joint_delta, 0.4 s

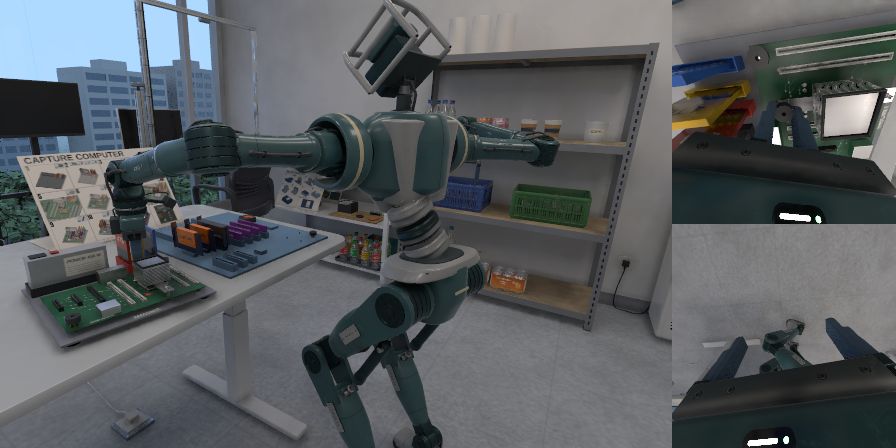R joints 94 134 -78 131 -82 102 -118, 140 -498 167, 1 1 -100, -91 -42 -1, 110. L joints 65 102 -79 92 96 -76 -115, 291 608 61, 0 -1 -100, -97 24 -1, 22. Torso joints 292. Base. Camera -645 826 413, 72 -64 -28, -66 -75 3

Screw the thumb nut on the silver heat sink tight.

L499500501500501500475478 B500500500
